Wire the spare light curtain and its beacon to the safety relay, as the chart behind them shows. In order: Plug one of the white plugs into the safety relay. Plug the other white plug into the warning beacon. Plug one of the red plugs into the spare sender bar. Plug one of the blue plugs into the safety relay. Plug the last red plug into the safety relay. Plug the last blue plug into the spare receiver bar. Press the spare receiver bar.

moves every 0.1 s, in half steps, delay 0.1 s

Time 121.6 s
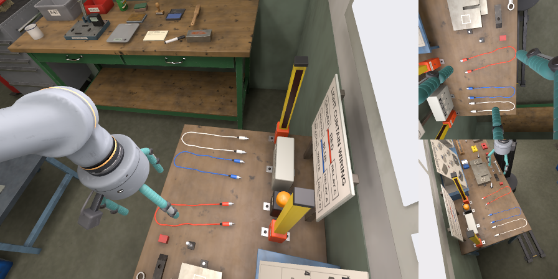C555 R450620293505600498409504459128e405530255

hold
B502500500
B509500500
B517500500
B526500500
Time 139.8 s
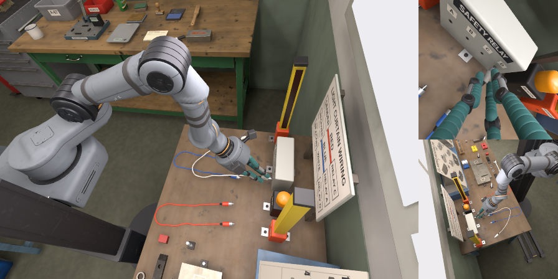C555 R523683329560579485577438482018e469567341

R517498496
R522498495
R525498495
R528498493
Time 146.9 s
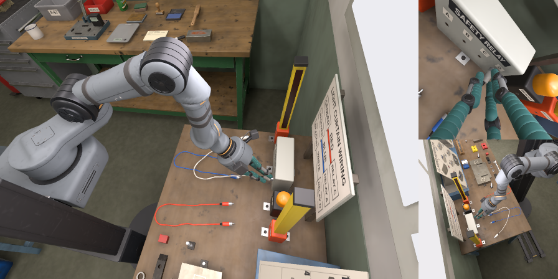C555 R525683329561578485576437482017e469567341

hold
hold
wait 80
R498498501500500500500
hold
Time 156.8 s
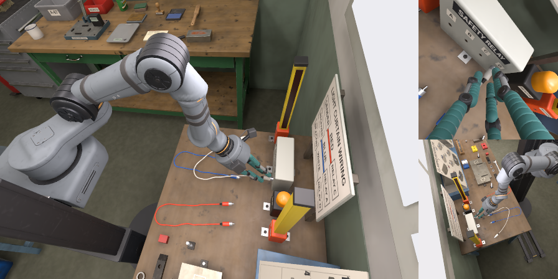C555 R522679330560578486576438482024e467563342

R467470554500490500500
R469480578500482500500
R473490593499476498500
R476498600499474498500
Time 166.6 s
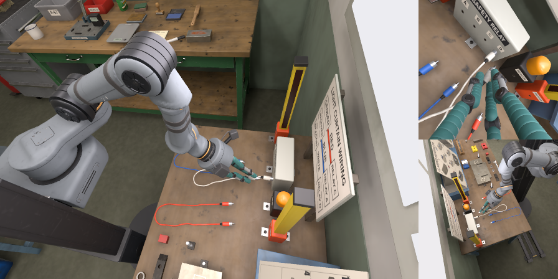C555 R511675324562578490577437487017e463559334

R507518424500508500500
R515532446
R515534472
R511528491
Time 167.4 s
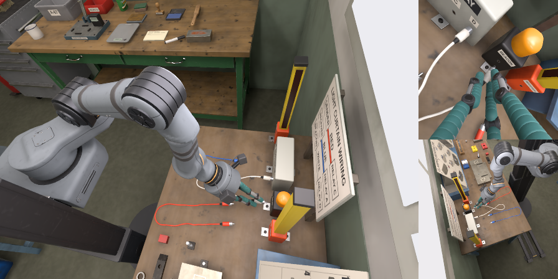C555 R515683308561578486576437483017e466567319

hold
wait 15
R503500500
R507500499
R512500498
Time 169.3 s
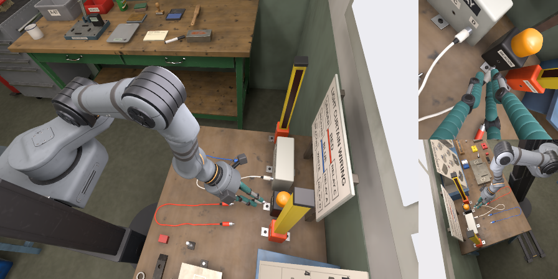C555 R515683308561578487576437483017e466567320

R512500498500502500500
R513500500
R513500500
R512500498
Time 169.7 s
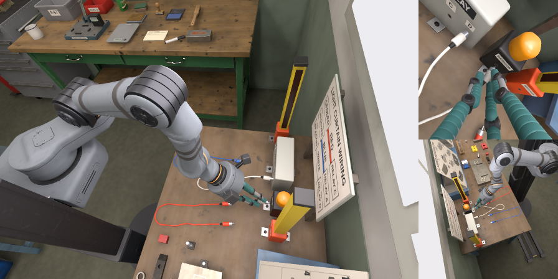C555 R518683308561578486576437483017e467567320

R510498497
R512498495500500500500
R515498496
R517498496
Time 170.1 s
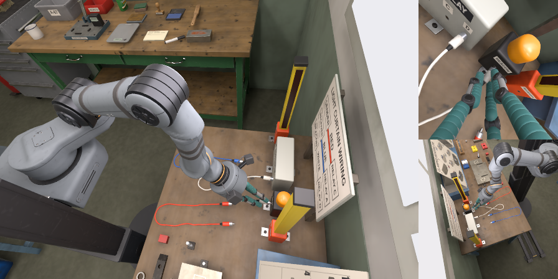C555 R519683308560579486577438482017e468567320

R519498495
R523498494
R528498493
R530496493
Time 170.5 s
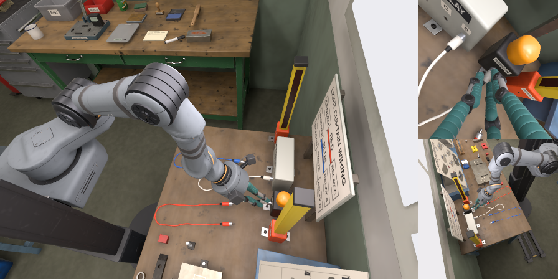C555 R521683308559579486577439482017e468567321

R523498494
R523496494
R519496495
R515496496
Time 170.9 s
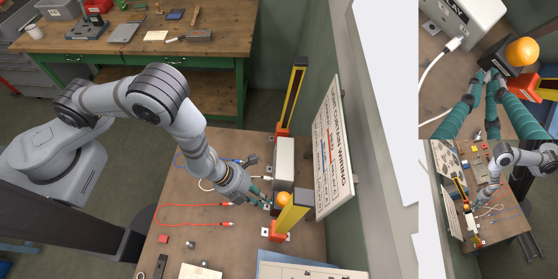C555 R521683307559580486578440482017e468566321

R510498497
R506498498
R502498499
R497498500
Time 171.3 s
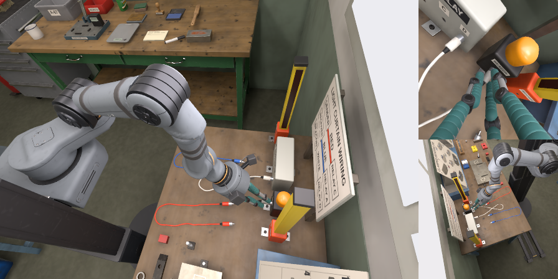C555 R521683307560579486577438482017e468567321

R496498501
hold
hold
hold
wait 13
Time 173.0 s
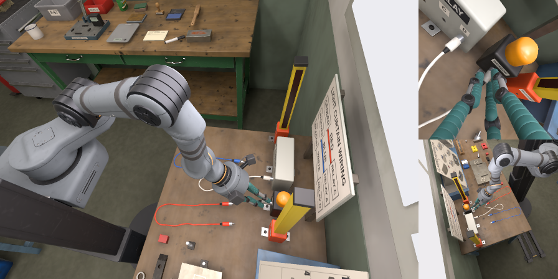C555 R521683307561578486576437483017e468567321

hold
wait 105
R496500501500500500510
R496500501500500500506
hold
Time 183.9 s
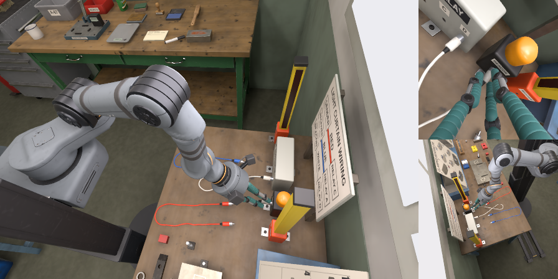C555 R520683307561578486576437482024e468567321

hold
hold
R494492502
R484482503
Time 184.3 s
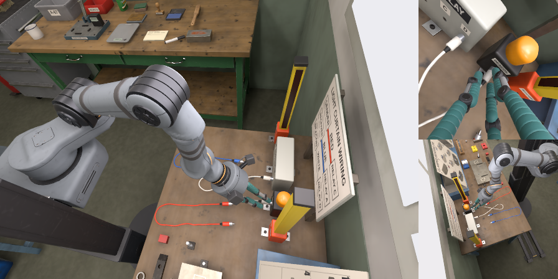C555 R520682308561578486576437483024e467566321

R468472506501498502500
R451466507501496502514
R431470508500492500500
R411480509498484501500
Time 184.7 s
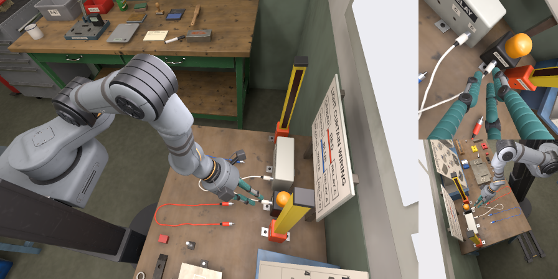C555 R509676309561578488577437485030e461559319

R403498508500480503500e457496442
R401518506503480503500
R420538507503482503500
R444550505501486502500
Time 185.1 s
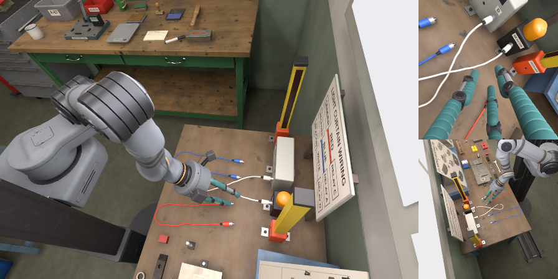C555 R491677311561579495579439494038e455560309

R467550504
R483540501
R493524501
Re474498522
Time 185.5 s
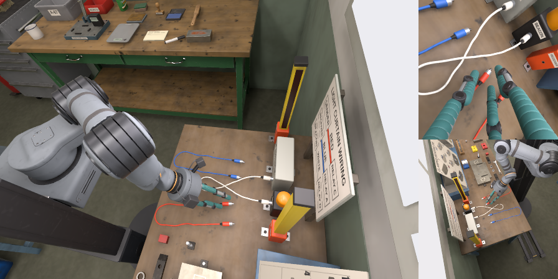C555 R485687311561579499579439498038e452571299

Re474490525
R498500501500498500500
Re474488525
R499500498
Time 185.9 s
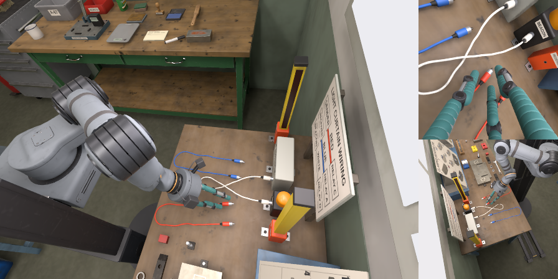C555 R485687311561579499579439499038e452572299

Re475488529
R500500500500500500490
R502506499
R503514495
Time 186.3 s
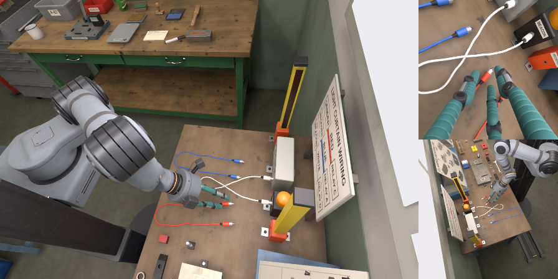C555 R485687311561579499579439499029e452573298

R506522492501502502500
R506526492
R503522495
R502516499
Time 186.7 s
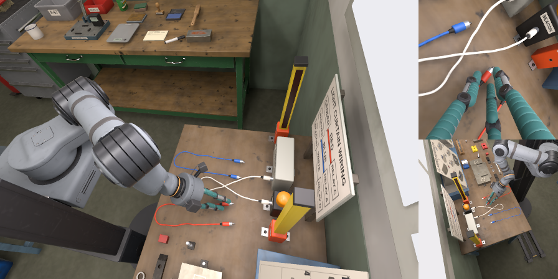C555 R486692310561579499579439498028e453576297

hold
R501504502
R500502500498500501472
hold
